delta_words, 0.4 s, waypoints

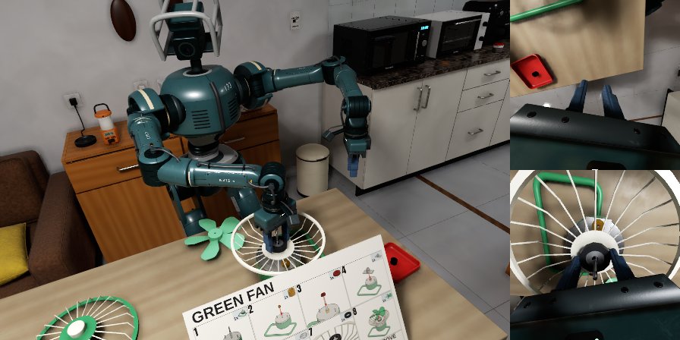R 7 639 667, 0 100 0, -75 0 -66, 52. L 258 563 885, 0 100 0, 6 0 100, 28. Base. Camera 759, -4 52 85, 100 9 0

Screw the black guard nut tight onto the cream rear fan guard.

R down 1 cw 50 close 10 L right 0 B500500500
